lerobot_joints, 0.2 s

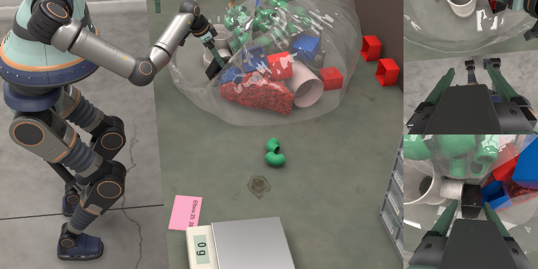R joints 53 7 -53 82 30 -89 40, 563 -15 108, 44 12 -89, 20 -98 -3, 63. L joints 97 36 -78 114 -77 102 -100, 365 116 266, -1 -1 -100, 0 -100 1, 80. Torso joints 287. Camera 319 -1675 1130, 8 77 -63, 99 -12 -1
{"right_j1.pos": 53.2, "right_j2.pos": 7.4, "right_j3.pos": -52.6, "right_j4.pos": 82.3, "right_j5.pos": 29.9, "right_j6.pos": -88.6, "right_j7.pos": 40.3, "right_grip.pos": 79, "left_j1.pos": 97.2, "left_j2.pos": 35.6, "left_j3.pos": -78.0, "left_j4.pos": 113.5, "left_j5.pos": -77.4, "left_j6.pos": 102.1, "left_j7.pos": -100.0, "left_grip.pos": 100, "t1.pos": 287.2}

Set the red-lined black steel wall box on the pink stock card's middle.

{"right_j1.pos": 53.0, "right_j2.pos": 7.0, "right_j3.pos": -52.9, "right_j4.pos": 80.6, "right_j5.pos": 29.6, "right_j6.pos": -87.1, "right_j7.pos": 39.8, "right_grip.pos": 79, "left_j1.pos": 97.2, "left_j2.pos": 35.6, "left_j3.pos": -78.0, "left_j4.pos": 113.6, "left_j5.pos": -77.4, "left_j6.pos": 102.0, "left_j7.pos": -100.0, "left_grip.pos": 100, "t1.pos": 287.3}
